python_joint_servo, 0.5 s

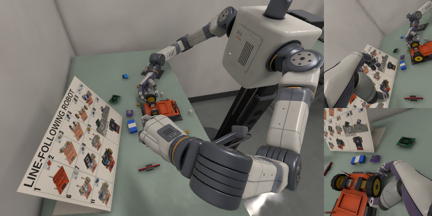R joints 27 44 -43 107 64 -44 64, 523 -80 52, -14 83 -54, 96 -1 -26, 53, tips 15 13 124, 24 81 125, 6 81 125, -10 42 56, -22 42 51. L joints 54 44 -9 77 95 -98 -48, 586 330 288, 13 -31 -94, -36 87 -34, 65, tips 15 -7 124, 24 -87 125, 6 -87 125, -10 -40 66, -21 -39 59. Torso joints 721. Base. Camera 646 549 657, -20 -65 -73, -97 25 4
right.servo_j([0.478, 0.772, -0.752, 1.866, 1.120, -0.760, 1.125])
right.gripper.move(0.053)
right.move_thumb(0.015, 0.013, 0.124)
right.move_index(0.024, 0.081, 0.125)
right.move_middle(0.006, 0.081, 0.125)
right.move_ring(-0.010, 0.042, 0.056)
right.move_little(-0.022, 0.042, 0.051)
left.servo_j([0.949, 0.768, -0.150, 1.352, 1.666, -1.708, -0.832])
left.gripper.move(0.065)
left.move_thumb(0.015, -0.007, 0.124)
left.move_index(0.024, -0.087, 0.125)
left.move_middle(0.006, -0.087, 0.125)
left.move_ring(-0.010, -0.040, 0.066)
left.move_little(-0.021, -0.039, 0.059)
torso.move(0.721)
base.move(0.000, 0.000, 0.000)

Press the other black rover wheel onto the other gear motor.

right.servo_j([0.500, 0.730, -0.771, 1.871, 1.048, -0.800, 1.170])
right.gripper.move(0.037)
right.move_thumb(0.021, 0.059, 0.109)
right.move_index(0.022, 0.056, 0.120)
right.move_middle(0.006, 0.058, 0.119)
right.move_ring(-0.011, 0.042, 0.056)
right.move_little(-0.022, 0.042, 0.052)
left.servo_j([0.948, 0.769, -0.148, 1.350, 1.667, -1.708, -0.834])
left.move_thumb(0.015, -0.006, 0.124)
left.move_index(0.024, -0.087, 0.126)
left.move_ring(-0.010, -0.041, 0.065)
